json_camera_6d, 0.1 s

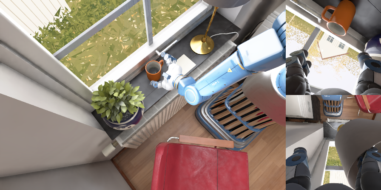R 391 -509 495, 10 32 94, -76 64 -14, 115, tips 0 -72 116, 15 70 118, -15 70 118. L 75 -107 734, -51 -46 73, -40 87 27, 108, tips 0 66 116, 15 -64 117, -15 -64 117. Camera 862, -10 -32 -94
{"right": {"position": [0.391, -0.509, 0.495], "rotation": [0.646, 0.701, -0.302, -0.757, 0.639, -0.136], "gripper": 0.115, "thumb": [0.000, -0.072, 0.116], "index": [0.015, 0.070, 0.118], "middle": [-0.015, 0.070, 0.118]}, "left": {"position": [0.075, -0.107, 0.734], "rotation": [0.757, 0.157, 0.634, -0.404, 0.875, 0.267], "gripper": 0.108, "thumb": [0.000, 0.066, 0.116], "index": [0.015, -0.064, 0.117], "middle": [-0.015, -0.064, 0.117]}}

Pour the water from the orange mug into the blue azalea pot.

{"right": {"position": [0.391, -0.509, 0.494], "rotation": [0.646, 0.701, -0.302, -0.757, 0.639, -0.136], "gripper": 0.115, "thumb": [0.000, -0.072, 0.116], "index": [0.015, 0.070, 0.118], "middle": [-0.015, 0.070, 0.118]}, "left": {"position": [0.074, -0.098, 0.748], "rotation": [0.656, 0.334, 0.677, -0.609, 0.764, 0.213], "gripper": 0.108, "thumb": [0.000, 0.066, 0.115], "index": [0.015, -0.065, 0.117], "middle": [-0.015, -0.065, 0.117]}}
